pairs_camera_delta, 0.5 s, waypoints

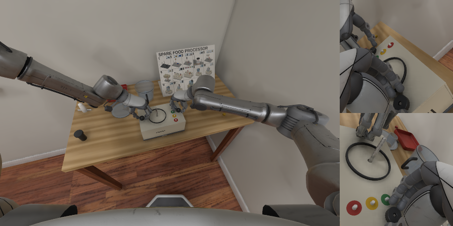R 47 -20 730, 1 61 80, -85 -41 32, 28, tips 15 28 134, 25 72 135, 7 72 135, -12 46 61. L -149 21 695, 1 62 78, -99 9 -6, 27, tips 15 -28 134, 25 -71 135, 7 -71 134, -11 -45 63. Base. Head 0 52. Camera 687, 0 -62 -79

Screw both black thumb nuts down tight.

R: position x=+2 y=-3 z=+0 rotation rx=-1.3 ry=-37.9 rz=-47.4 grip=+5 thumb thumb_x=-1 thumb_y=-2 thumb_z=+1 index index_x=+0 index_y=+3 index_z=+0 middle middle_x=+0 middle_y=+3 middle_z=+0 ring ring_x=+1 ring_y=-3 ring_z=+10 | L: position x=-1 y=-1 z=+1 rotation rx=+0.7 ry=-37.5 rz=-48.5 grip=+6 thumb thumb_x=-1 thumb_y=+3 thumb_z=+1 index index_x=+0 index_y=-3 index_z=+1 middle middle_x=+0 middle_y=-3 middle_z=+1 ring ring_x=+0 ring_y=+2 ring_z=+8 | base forward=+0 left=+0 turn_left=+0.0
